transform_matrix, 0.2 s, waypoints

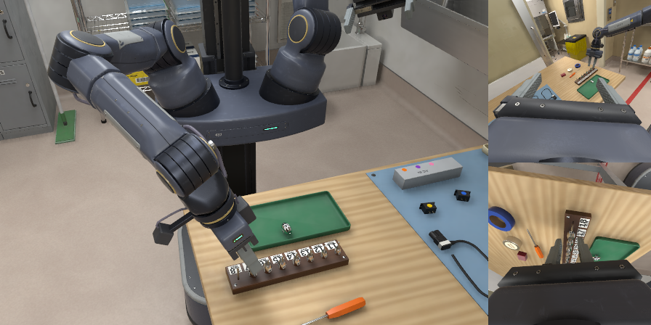R 631 -90 62, 4 37 -93, -95 -27 -15, 30. L 299 249 332, 85 -48 -20, -52 -78 -34, 110. Camera 1107 -177 625, -79 14 -60, 19 98 -2
right matrix: 0.301 -0.953 0.039 0.631 -0.889 -0.266 0.373 -0.090 -0.345 -0.147 -0.927 0.062; gripper: 0.030
left matrix: -0.008 -0.520 0.854 0.299 -0.398 -0.782 -0.480 0.249 0.918 -0.343 -0.200 0.332; gripper: 0.110

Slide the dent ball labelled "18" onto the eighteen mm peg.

right matrix: 0.431 -0.897 0.102 0.628 -0.870 -0.384 0.309 -0.086 -0.238 -0.222 -0.946 0.073
left matrix: -0.009 -0.520 0.854 0.300 -0.398 -0.782 -0.480 0.249 0.918 -0.344 -0.200 0.332
